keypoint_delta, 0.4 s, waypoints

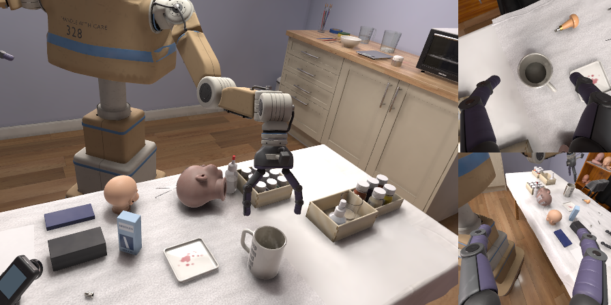R -600 325 903, 91 41 2, 5 -6 -100, 126, tips 0 -74 146, 0 74 147. L 158 502 609, 8 88 -47, -99 0 -17, 106, tips 0 62 146, 0 -61 147. Camera 676, 6 51 86, 99 -11 0

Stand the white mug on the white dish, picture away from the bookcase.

R500500500500500500500500500 L504512499497500510490500493t500498500i500502500
